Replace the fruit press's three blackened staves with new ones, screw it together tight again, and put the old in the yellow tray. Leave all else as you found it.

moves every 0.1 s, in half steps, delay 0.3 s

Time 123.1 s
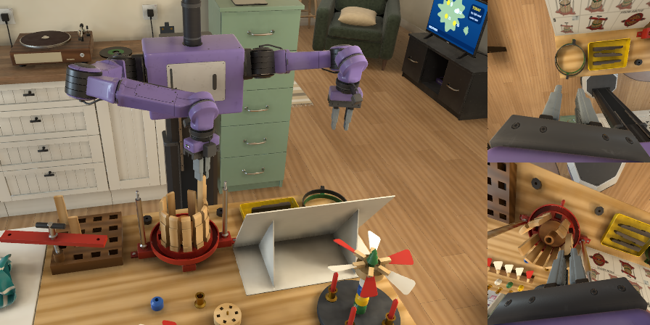C534 R476699521498599490574508567011e395632540 L583675563499600500400499505028e596647642

R500516504e500508498
R499506508
R499502512
R499500512
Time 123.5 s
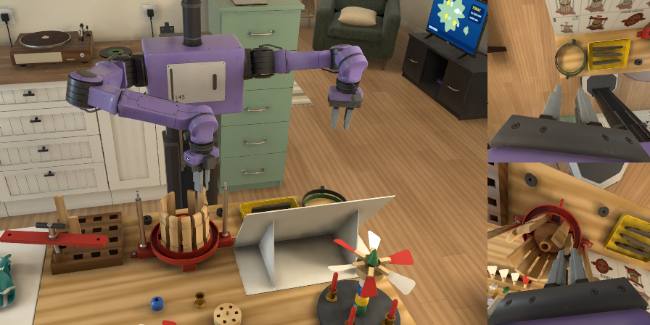C534 R476709521498599489574509567011e395637539 L583675563499600500400499505028e596647642

R500502504504500500500
R499504494510500499500
R498506482516500500500
R496506478518500498500
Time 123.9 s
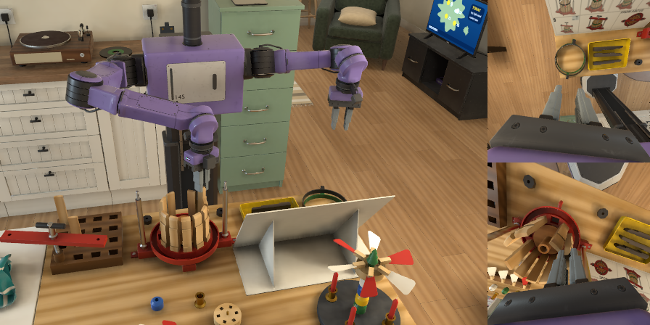C534 R476709523499599489574509567011e395637539 L583675563499600500400499505028e596647642

R498506480514500499500
R499504486508500499500
hold
R500500496
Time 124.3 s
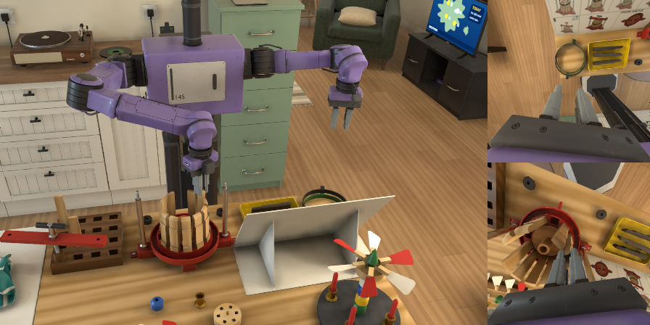C534 R476710519500600499574501568011e395640538 L583675563499600500400499505028e596647642

hold
hold
hold
R500506498
